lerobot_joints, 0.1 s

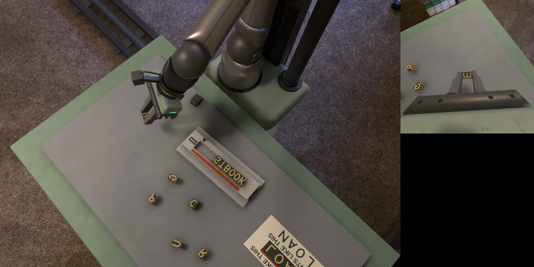R joints 0 -13 12 119 -22 49 48, 448 27 952, 49 -23 -84, -42 -91 0, 23. Torso joints 277. Base. Camera 602 386 1747, -25 -27 -93, -73 69 0
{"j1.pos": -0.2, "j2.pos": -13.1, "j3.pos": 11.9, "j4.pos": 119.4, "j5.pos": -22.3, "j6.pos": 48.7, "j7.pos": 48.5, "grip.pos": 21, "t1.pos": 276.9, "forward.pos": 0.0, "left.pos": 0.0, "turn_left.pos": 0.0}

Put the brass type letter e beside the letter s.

{"j1.pos": -6.8, "j2.pos": -15.7, "j3.pos": 5.3, "j4.pos": 121.5, "j5.pos": -12.9, "j6.pos": 43.6, "j7.pos": 26.0, "grip.pos": 0, "t1.pos": 276.9, "forward.pos": 0.0, "left.pos": 0.0, "turn_left.pos": 0.0}
